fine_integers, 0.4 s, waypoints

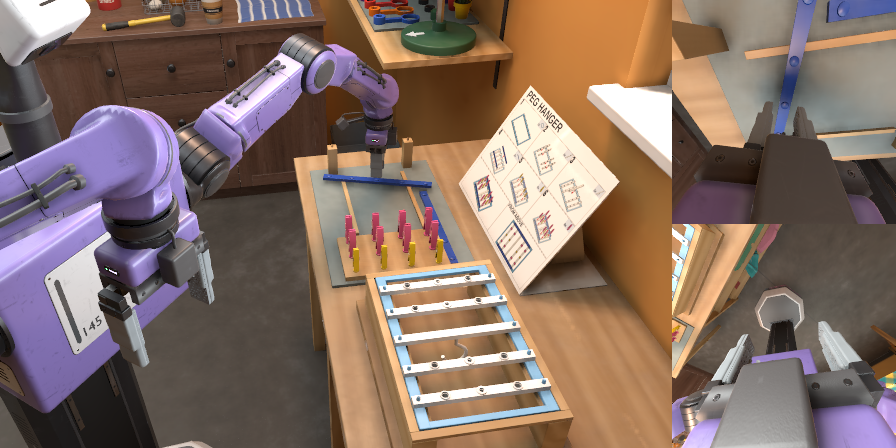R 345 -97 424, 0 0 -100, 0 -100 0, 94. L 137 803 57, 0 0 -100, 35 -94 0, 32. Base. Camera 752 -411 910, -42 68 -60, 86 51 -2
34548,-9667,42430,31415,0,6,9400,13664,80339,5730,-30902,-5571,-9,3185,0,0,0

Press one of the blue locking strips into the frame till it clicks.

34550,-9666,42428,31416,0,6,9400,13639,80237,2907,-30902,-5574,-13,3185,0,-1,0
